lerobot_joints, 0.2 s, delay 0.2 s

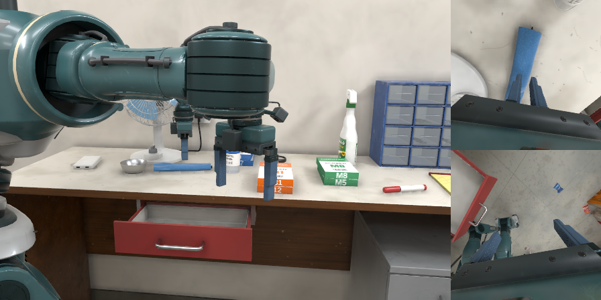R joints 79 92 -82 133 -91 88 -139, 298 -357 238, 0 0 -100, 0 -100 0, 110. L joints 78 21 -84 57 80 -85 -2, 596 165 160, 0 0 -100, -61 -79 0, 17. Torso joints 374. Base. Camera -247 -827 469, 71 67 -22, 69 -72 1
{"right_j1.pos": 79.3, "right_j2.pos": 92.0, "right_j3.pos": -81.7, "right_j4.pos": 133.1, "right_j5.pos": -91.4, "right_j6.pos": 88.0, "right_j7.pos": -138.9, "right_grip.pos": 100, "left_j1.pos": 78.0, "left_j2.pos": 21.1, "left_j3.pos": -83.9, "left_j4.pos": 56.6, "left_j5.pos": 79.8, "left_j6.pos": -85.1, "left_j7.pos": -2.3, "left_grip.pos": 15, "t1.pos": 374.5, "forward.pos": 0.0, "left.pos": 0.0, "turn_left.pos": 0.0}

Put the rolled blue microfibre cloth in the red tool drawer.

{"right_j1.pos": 79.3, "right_j2.pos": 92.0, "right_j3.pos": -81.7, "right_j4.pos": 133.1, "right_j5.pos": -91.4, "right_j6.pos": 88.0, "right_j7.pos": -138.8, "right_grip.pos": 100, "left_j1.pos": 78.0, "left_j2.pos": 21.1, "left_j3.pos": -83.7, "left_j4.pos": 56.4, "left_j5.pos": 80.0, "left_j6.pos": -85.2, "left_j7.pos": -2.5, "left_grip.pos": 10, "t1.pos": 374.5, "forward.pos": 0.1, "left.pos": -0.2, "turn_left.pos": 0.0}
